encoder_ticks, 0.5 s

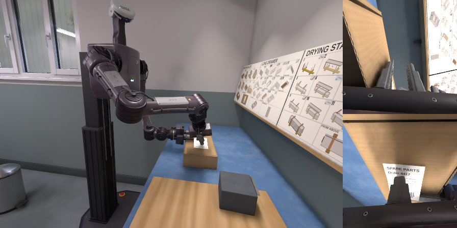R joints 50 33 -62 85 -62 -14 26, 531 -36 98, 15 51 -85, -98 -5 -21, 0. L joints 1 10 -63 83 67 2 -87, 498 44 103, 100 8 1, 1 -22 97, 26. Torso joints 778. Base. Camera 505 -873 437, -17 96 -22, 98 18 3
2622,2428,1344,3019,1340,1892,2348,0,2058,2157,1333,2988,2815,2068,1064,26,778,0,0,2048

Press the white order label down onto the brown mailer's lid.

2610,2421,1335,2997,1361,1892,2326,0,2054,2173,1334,3003,2813,2065,1065,27,778,0,0,2048
